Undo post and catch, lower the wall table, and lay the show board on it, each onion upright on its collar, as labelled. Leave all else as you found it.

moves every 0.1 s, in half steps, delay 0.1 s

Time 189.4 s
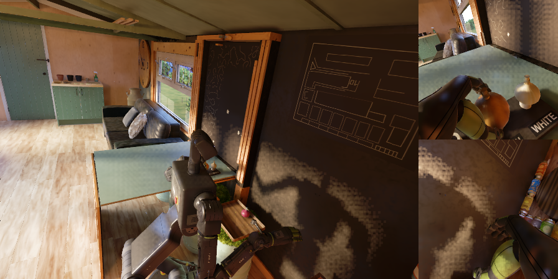C522 R630708460571562532565424503070t515504624i521589625m504590625r488590622l472592608e523734411 L516736686536587534538520410069t514496625i524411625m506411626r490457556l478458551e452713594

hold
Lt500494500i500503500m500504499
Lt499500500i499500500m500501500
Lt500502500i500498500m500498500
Lt500504500i500495500m500495500
Lt501510500i500491500m500489500r500501502l500501501
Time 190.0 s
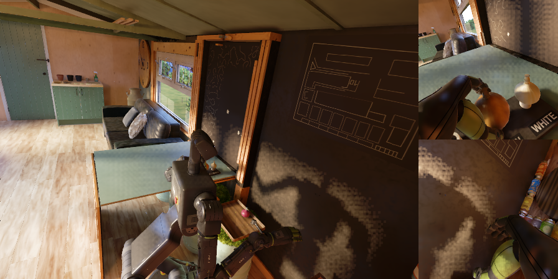C522 R630708460571562532565424503070t515504624i521589625m504590625r488590622l472592608e523734411 L516736686536587534538520410077t514500625i524408625m506408625r490457556l478458551e452713594

Li500490500m500490500r500503503l500500503
Lt501505500i500494500m500494500r500502506l500501504
Lr500501504l501502506
L500494498
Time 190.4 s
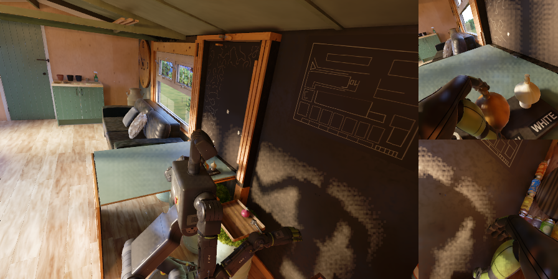C522 R630708460571562532565424503070t515504624i521589625m504590625r488590622l472592608e523734411 L516736686536587534538520410092t515507625i524400625m506400626r490459561l478460556e452713594

L498486498r500500502l500500502
L494470497r500500502l500500502e489486506
L489450496r500500502e484480509
L485434495r500500502e484480511
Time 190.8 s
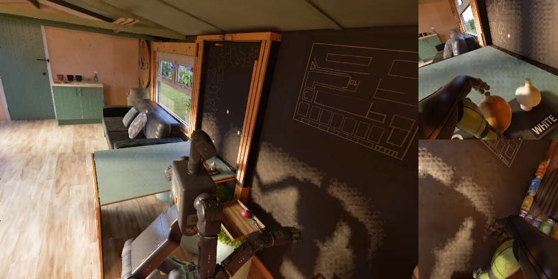C522 R630707460571562532565424503070t515504624i521589625m504590625r488590622l472592608e523734411 L515730685536587534538520410092t515507625i524400625m506400626r490460563l478460559e450711595

L483424495r500500502e486478512
L501430480500504500500i500501500m500501500r500500502e490482510
L534448455500510500500t500495501i500503501m500503500r500500501l501500499e499490508
L562472432498514500500t499500500i500501500m500501500r500500501l501500501e505498505
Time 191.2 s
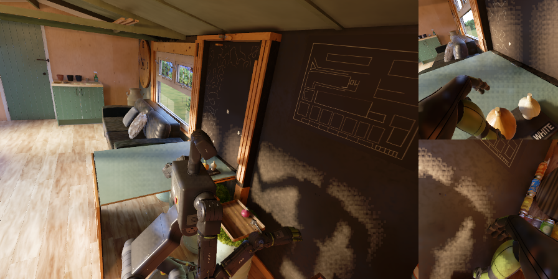C522 R629708460571562532565424503070t515504624i521589625m504590625r488590622l472592608e523734411 L516717680537587533535520408090t515506625i524401626m506401626r490460565l478460559e448707597

L581482417498518500500t500495501i500503500m500503500r500500499l501500500e513500508
L591490410498522500500t500502500i500499500m500501500r500500501l500500501e519502509
L593494408498522500500t500496501i500501501m500503500r500500499l500500499e526500515
L593498408498522500500t500503499i500500499m500501500r500500501l500501500e531498518
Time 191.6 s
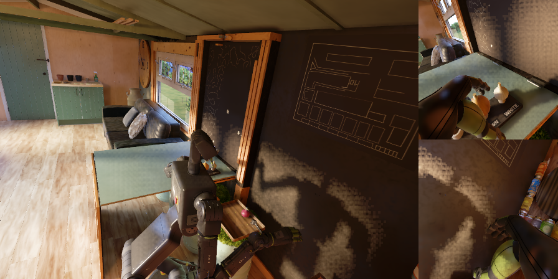C522 R630708460572562532565424503070t515504624i521589625m504590625r488590622l472592608e523734411 L535714661542587527521519404087t515504625i524401626m506403626r490460566l479461559e452707599

L593500408498522500500t500497501i500504500m500503500r500500499l500500499e539500519
L592504410500522500500t500492501i500505500m500504500r500500497l500500497e548504518
L591512410498522500500t500500499i500499500m500499500r500500501l500500501e553510511
L588522412498520500500t500502500i499500500m500499500r500500501l500500501e559520502
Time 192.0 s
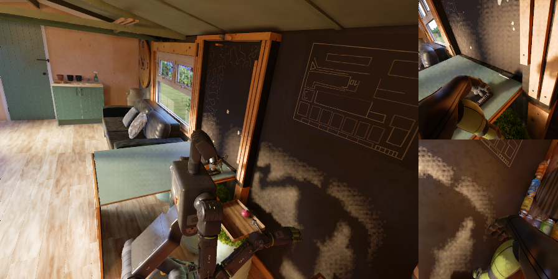C522 R630708460571562532565424503070t515504624i521589625m504590625r488590622l472592608e523734411 L555716641545587519506519402077t515498626i524406626m506406626r490460564l478461557e463708603

L588530412498520498500t500505498i500497499m500497500r500500502e562530492
L586540415498522498500e562536482
L581546419498520500500t500501499e557538473
L574552423498518500500e552536468
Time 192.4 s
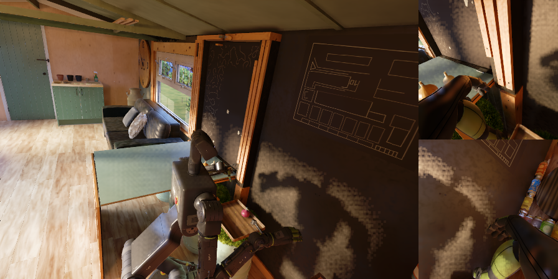C522 R630708460571562532565424503070t515504624i521589625m504590625r488590622l472592608e523734411 L573725623547587512491518402085t515503624i524403625m506403626r490460566l478461559e477716599

L569560431498516498500e543534465
L559568439500514498500
L550574448500512500500
L543580453498512500500
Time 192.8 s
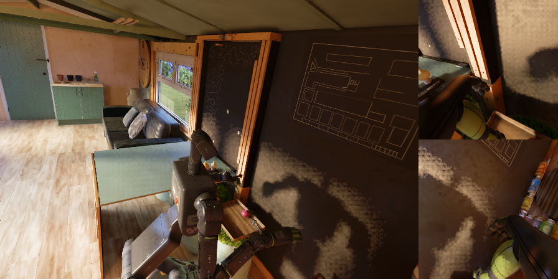C522 R630708460571562532565424503070t515504624i521589625m504590625r488590622l472592608e523734411 L587740610548587507481518403085t515504624i524403625m506403626r490460566l478461559e485723591

L540582458498510500500
L537582460500508500500e520520469
L537580462500508498500
L530566469500508498500
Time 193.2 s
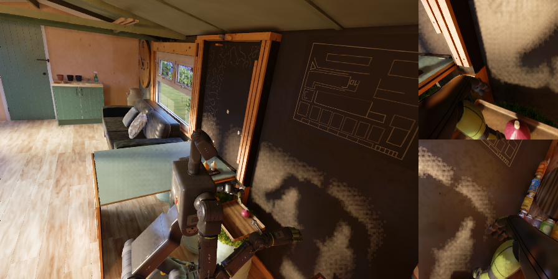C522 R630708460571562532565424503070t515504624i521589625m504590625r488590622l472592608e523734411 L596759601549587503474518405085t515504624i524403625m506403626r490460566l478461559e489728583

L518544479
L508522489500502500500
L503508494
L500500500
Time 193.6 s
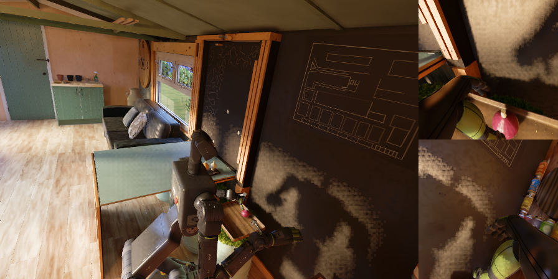C522 R630708460571562532565424503070t515504624i521589625m504590625r488590622l472592608e523734411 L599765598549587502472518406085t515504624i524403625m506403626r490460566l478461559e491729580

hold
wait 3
L496498501
hold
L498500502
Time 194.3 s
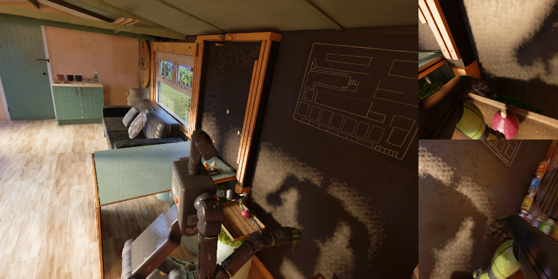C522 R630708460571562532565424503070t515504624i521589625m504590625r488590622l472592608e523734411 L599765598549587502472518406085t515504624i524403625m506403626r490460566l478461559e491729580

hold
hold
L504506499
L509518497
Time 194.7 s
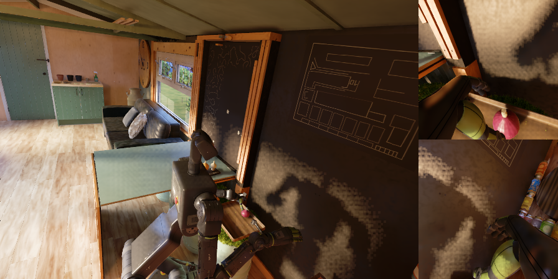C522 R630708460571562532565424503070t515504624i521589625m504590625r488590622l472592608e523734411 L599766598549587502472518406085t515504624i524403625m506403626r490460566l478461559e491729580

L515534493
L522548492
L521550494
L515546493e520502487
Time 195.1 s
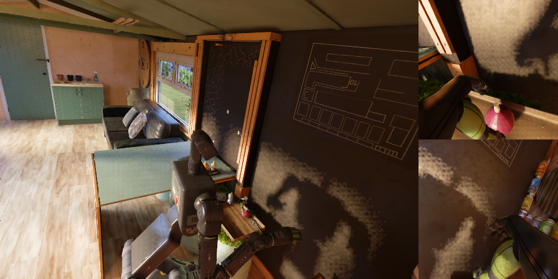C522 R630708460571562532565424503070t515504624i521589625m504590625r488590622l472592608e523734411 L603776597549587502472518406085t515504624i524403625m506403626r490460566l478461559e496731576

L509538493e515500493
L507530497e512502490
L504522499e508502491
L500512498e505502495
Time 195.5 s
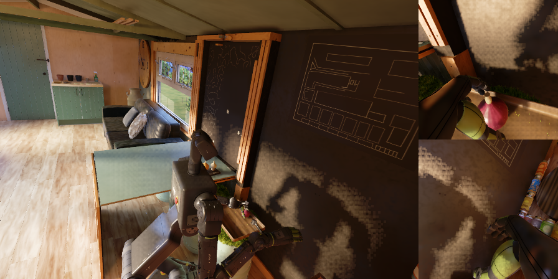C522 R630708460571562532565424503070t515504624i521589625m504590625r488590622l472592608e523734411 L605783596549587502472518406085t515504624i524403625m506403626r490460566l478461559e499731574

L500504500e500500498
Le500500498
hold
L498498500t500495500i500506500m500505500
hold
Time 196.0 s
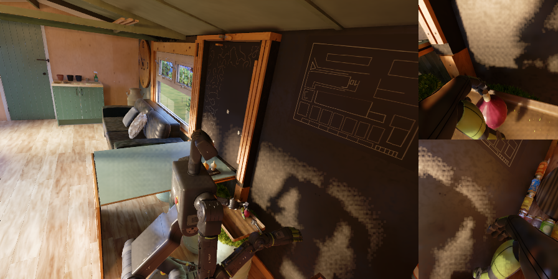C522 R630708460571562532565424503070t515504624i521589625m504590625r488590622l472592608e523734411 L605784596549587502472518406085t515503624i524403625m506403626r490460566l478461559e499731573

Lt500495500i500506500
Lt500495500i500506500m500505500
Lt500495500i500506500m500505500
Lt500495500i500506500m500505500
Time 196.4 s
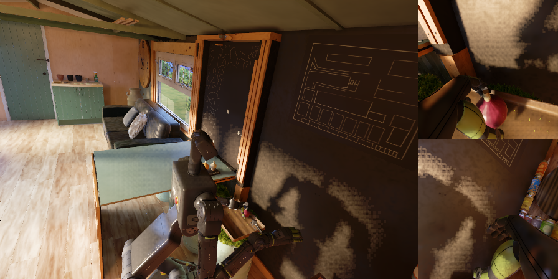C522 R630708460571562532565424503070t515504624i521589625m504590625r488590622l472592608e523734411 L605784596549587502472518406068t515496624i524413625m506411626r490460566l478461559e499731573

Lt500495500i500506500m500505500
Lt500496500i500506500m500505500
Lt499500500i500501500m500505500
Lt500499500m501500500
Lt500493500i500502500m500501499
Lt501488500i500505500m500504499r500500497l501500498
Lt501485499i499507500m500506499
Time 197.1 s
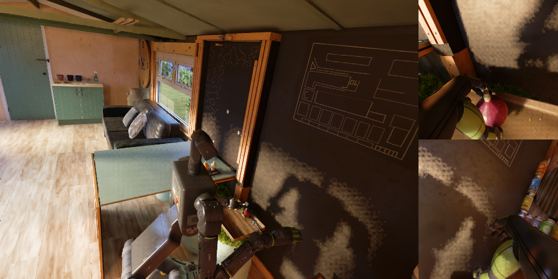C522 R630708460571562532565424503070t515504624i521589625m504590625r488590622l472592608e523734411 L605784596549587502472518406061t515492624i524417625m506415625r490460566l478461559e499731573

Lt501487499r500500497l501499497
Lt501487499i499508499m500507499r500500497
Ll501500498
Lr500500497l500500498
L500496500l500500498
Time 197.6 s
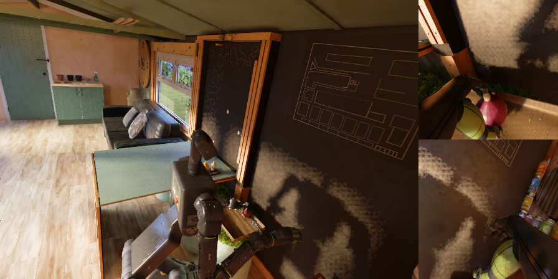C522 R630708460571562532565424503070t515504624i521589625m504590625r488590622l472592608e523734411 L605784596549587502472518406059t515492624i524418625m506416625r490460561l479460555e499731573

L500488500t501486499r500499497l500500498
L500474500
L498454502r500499498l500499498
L495436503
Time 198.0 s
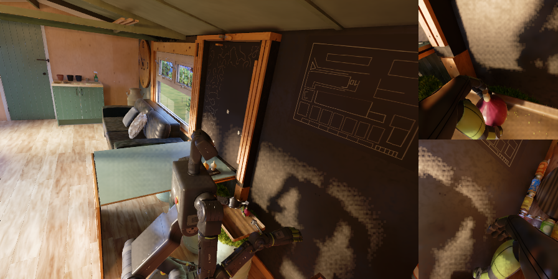C522 R630708460571562532565424503070t515504624i521589625m504590625r488590622l472592608e523734411 L605779596549587502472518406059t515492624i524418625m506416625r490459558l479460553e498731575

L482422513500498500500
L468414523500494500500i500507500r500499499l500499499e472488536
L454408531500490500500e467484539
L447406536500490500500e465484539
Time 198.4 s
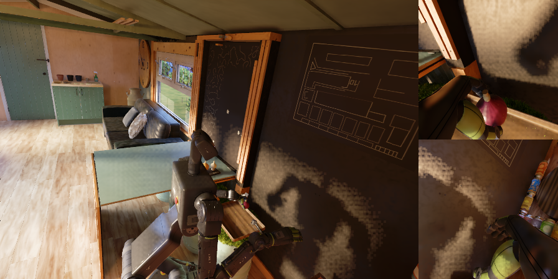C522 R630708460571562532565424503070t515504624i521589625m504590625r488590622l472592608e523734411 L599761600549587504476518405059t515491624i524418625m506416625r490458557l478458551e492729581

L442410541500488500500r499499499e463482536
L438418542500486502500e463480536
L431426545500486502500
L427436548500486500500
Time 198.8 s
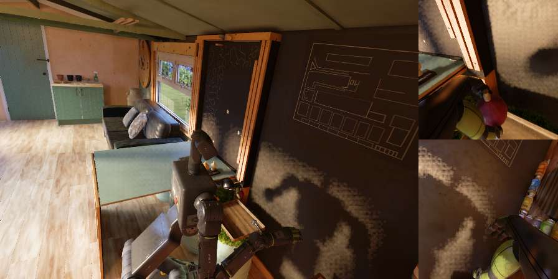C522 R630708460571562532565424503070t515504624i521589625m504590625r488590622l472592608e523734411 L585743609548588508485517403059t515491624i524418625m506416625r490458556l478458551e484724589

L420446553500484500500
L415454556500482500500
L413460558500482500500e434466527
L411464560500480502500e431462525
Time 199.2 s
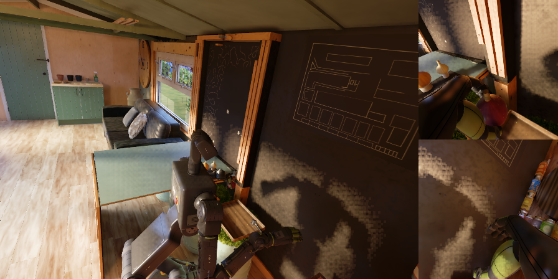C522 R630708460571562532565424503070t515504624i521589625m504590625r488590622l472592608e523734411 L567733621547587514497517401059t515491624i524418625m506416625r490457556l478458551e470718595

L409470559502480502500e428464516
L409476559502480500500e426468506
L409480559500480500500e428472496
L409484559500480502500e431476486
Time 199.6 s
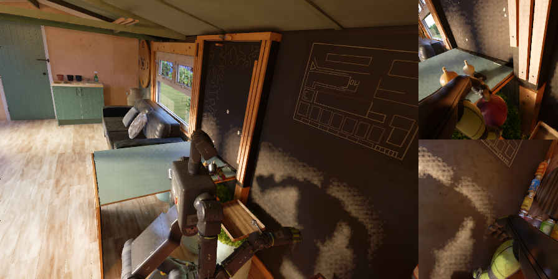C522 R630708460571562532565424503070t515504624i521589625m504590625r488590622l472592608e523734411 L547727634544587520512517402059t515491624i524418625m506416625r490457556l478458551e454711596

L406490561502480502500
L406494561502480500500
L408496561502480500500
L409496559502480502500e457494468
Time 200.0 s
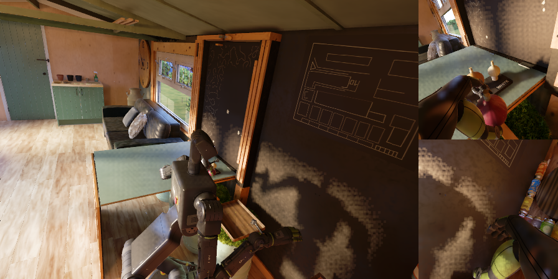C522 R630708460571562532565424503070t515504624i521589625m504590625r488590622l472592608e523734411 L526726648541587527525517405059t515491624i524418625m506416625r490457556l478458551e441709589

L411498556500480502500e462492473
L416500555502482502500e470494475
L420500551502482500500e476496476
L424500550502482500500e481496481
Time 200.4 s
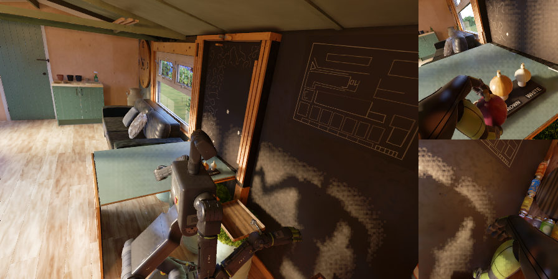C522 R629707460572562532565424503070t515504624i521589625m504590625r488590622l472592608e523734411 L507727660536588532538517409059t515491624i524418625m506416625r490457556l478458551e434707584

L427502546500484500500e484498485
L436502542500486502500e488498490
L452500530502490502500e493498493
L472498520502494500500e497498495
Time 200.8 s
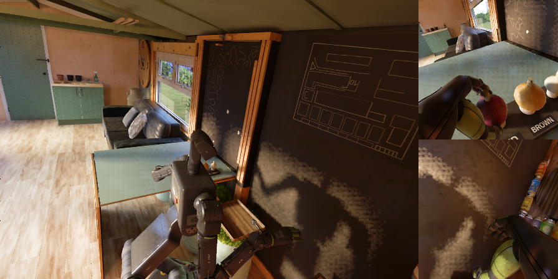C522 R629707460572562532565424503070t515504624i521589625m504590625r488590622l472592608e523734411 L493728670533588535547517413059t515491624i524418625m506416625r490457556l478458551e431707581

L488498508e498498500
hold
hold
hold
R502500498
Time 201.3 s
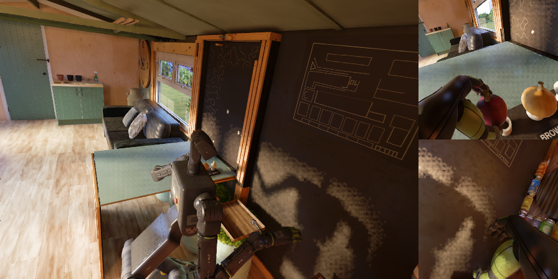C522 R629707460572562532565424503070t515504624i521589625m504590625r488590622l472592608e523734411 L491728671533588536548517414059t515491624i524418625m506416625r490457556l478458551e430707581

L502498498500498500500
L505498497
hold
L505496497
hold
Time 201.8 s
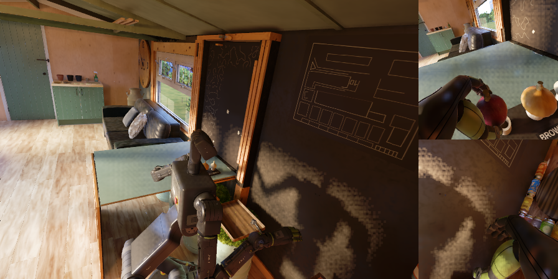C522 R630707460572562532565424503070t515504624i521589625m504590625r488590622l472592608e523734411 L491728671532588536549517414059t515491624i524418625m506416625r490457556l478458551e431707581

hold
L506502501
L511510504
L517520507
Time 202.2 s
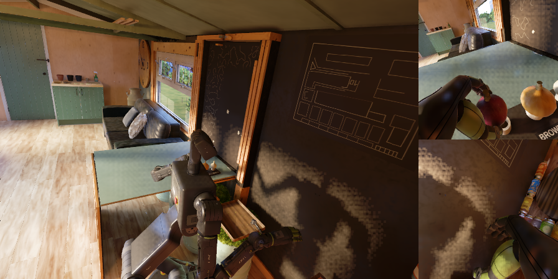C522 R629707460572562532565424503070t515504624i521589625m504590625r488590622l472592608e523734411 L492729671532588536549517414059t515491624i524418625m506416625r490457556l478458551e432707582

L523528508
L519526505
L510520502
L504516499
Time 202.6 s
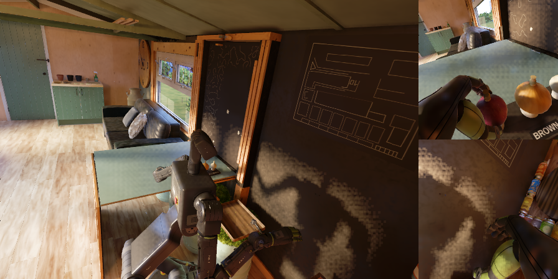C522 R630707460571562532565424503070t515504624i521589625m504590625r488590622l472592608e523734411 L496734673532588536549517414059t515491624i524418625m506416625r490457556l478458551e435710582

L502512498
L502508498e496496499
Le496494501
L500498500
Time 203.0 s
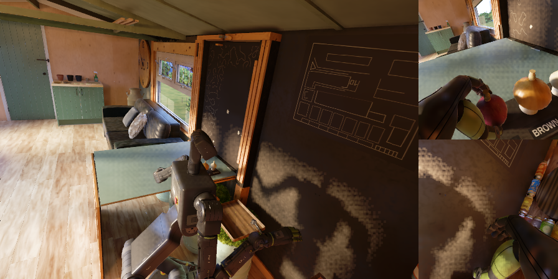C522 R630707460572562532565424503070t515504624i521589625m504590625r488590622l472592608e523734411 L496737673532588536549517414059t515491624i524418625m506416625r490457556l478458551e435710582

L500498498
hold
hold
L502500498
